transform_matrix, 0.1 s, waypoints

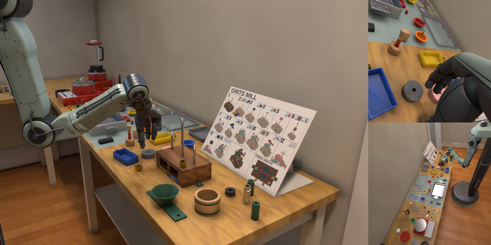R 465 -80 880, 0 -1 -100, 73 68 -1, 68, tips 20 13 149, 31 99 150, 8 100 150, -14 49 79. Base. Camera -6 -1072 1327, 51 79 -33, 84 -54 0
matrix: -0.684 0.729 -0.004 0.465 0.729 0.684 -0.008 -0.080 -0.003 -0.008 -1.000 0.880; gripper: 0.068; thumb: 0.020 0.013 0.149; index: 0.031 0.099 0.150; middle: 0.008 0.100 0.150; ring: -0.014 0.049 0.079
base: 0.000 0.000 0.000

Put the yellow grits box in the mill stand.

matrix: -0.795 0.606 0.003 0.499 0.606 0.795 0.003 -0.039 -0.001 0.004 -1.000 0.881; thumb: 0.019 0.013 0.149; index: 0.031 0.100 0.150; middle: 0.008 0.101 0.150
